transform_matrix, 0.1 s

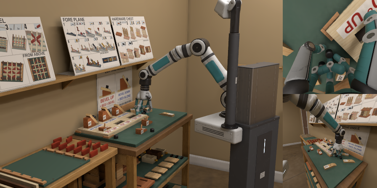R 584 236 856, 0 10 -100, 98 20 2, 27, tips 0 -29 146, 110 -35 131, 11 15 147, -11 15 147, 20 6 93. Base. Camera -1106 1687 1473, 74 -63 -22, -65 -76 0
matrix: -0.203 0.979 -0.004 0.584 0.974 0.203 0.097 0.236 0.096 0.016 -0.995 0.856; gripper: 0.027; thumb: 0.000 -0.029 0.146; index: 0.110 -0.035 0.131; middle: 0.011 0.015 0.147; ring: -0.011 0.015 0.147; little: 0.020 0.006 0.093
base: 0.000 0.000 0.000

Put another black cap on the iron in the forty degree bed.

matrix: -0.203 0.979 -0.003 0.585 0.974 0.203 0.098 0.236 0.096 0.017 -0.995 0.855; gripper: 0.022; thumb: 0.000 -0.019 0.147; index: 0.111 -0.036 0.129; middle: 0.011 0.015 0.146; ring: -0.011 0.015 0.146
